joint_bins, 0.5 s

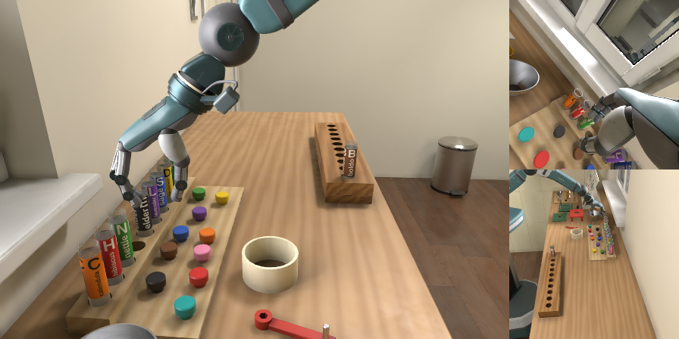R joints -35 45 80 18 0, 618 405 157, -1 -1 -100, 82 58 -1, 39, tips 15 20 124, 24 74 125, 6 74 125. Torso joints 687. Base. Camera 257 750 394, 46 -80 -39, -87 -50 -1

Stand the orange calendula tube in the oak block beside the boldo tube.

115 180 34 170 129 104 128 128 128 128 128 128 128 128 128 128 128 128 128
